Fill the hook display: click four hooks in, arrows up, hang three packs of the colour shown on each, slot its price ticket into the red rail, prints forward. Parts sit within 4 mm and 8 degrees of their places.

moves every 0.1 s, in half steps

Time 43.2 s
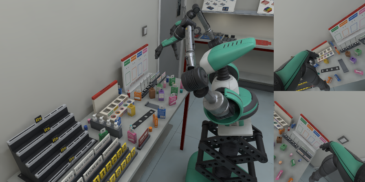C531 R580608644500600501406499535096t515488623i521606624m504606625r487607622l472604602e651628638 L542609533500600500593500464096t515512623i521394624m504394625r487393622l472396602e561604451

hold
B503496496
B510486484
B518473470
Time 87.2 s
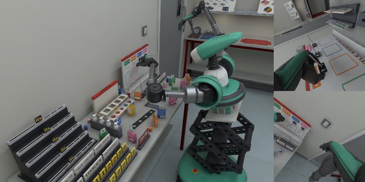C531 R602608686500600501415499553096t515488623i521606624m504606625r487607622l472604602e671628665 L500662636419533549448500415018t515475624i514431625m507454563r490457556l478458550e522655509

L475498516
L484500508
hold
hold
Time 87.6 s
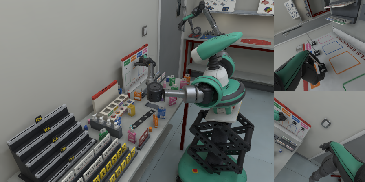C531 R602608686500600501415499553096t515488623i521606624m504606625r487607622l472604602e671628665 L497662637419533549448500415018t515475624i514431625m507454563r490457556l478458550e522655511

L500498500
hold
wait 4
L499500502497500500500
L498498503
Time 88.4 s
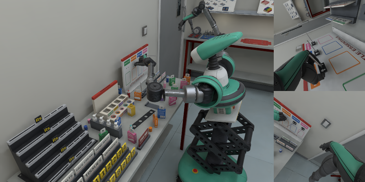C531 R602608686500600501415499553096t515488623i521606624m504606625r487607622l472604602e671628665 L497662638419533549448499415018t515475624i514431625m507454563r490457556l478458550e522655511

L496498505496500499500
L495498506496502499500
L494496505496502499500
L494498505497500500500t502472490
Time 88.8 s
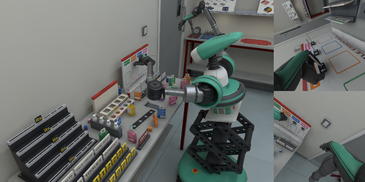C531 R602608686500600501415499553096t515488623i521606624m504606625r487607622l472604602e671628665 L495662639420535548447497415018t515475624i514431625m507454563r490457556l478458550e522653513

L494498505
L492500504
L491500506
L491500506
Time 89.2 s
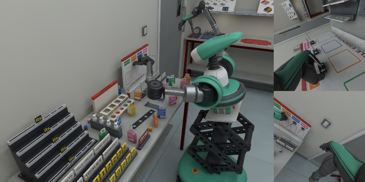C531 R603608685500600501415499553096t515488623i521606624m504606625r487607622l472604602e671628665 L494662640419535548448497415018t515475624i514431625m507454563r490457556l478458550e522653514

L495500504
L498500503
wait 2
L499500502
hold
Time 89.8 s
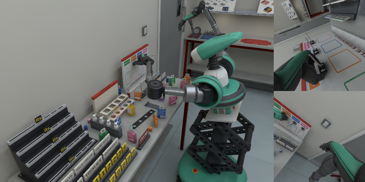C531 R602608685500600501415499553096t515488623i521606624m504606625r487607622l472604602e671628665 L494662640419535548448497415018t515476624i514431625m507454563r490457556l478458550e522653514

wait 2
Lt502473491i505526491
Lt500487497i502513497
Lt500501500i499500500
Li499499500
